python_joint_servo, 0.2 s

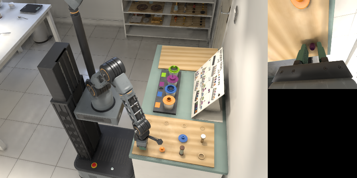R joints 35 32 122 -1 26 -35, 368 -218 38, 0 -1 -100, 1 -100 1, 30. Torso joints 480. Base. Camera 566 -885 1268, -21 65 -73, 97 23 -8
arm.servo_j([0.612, 0.551, 2.130, -0.012, 0.456, -0.613])
arm.gripper.move(0.030)
torso.move(0.480)
base.move(0.000, 0.000, 0.000)

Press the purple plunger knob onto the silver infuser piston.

arm.servo_j([0.613, 0.580, 2.127, -0.011, 0.428, -0.614])
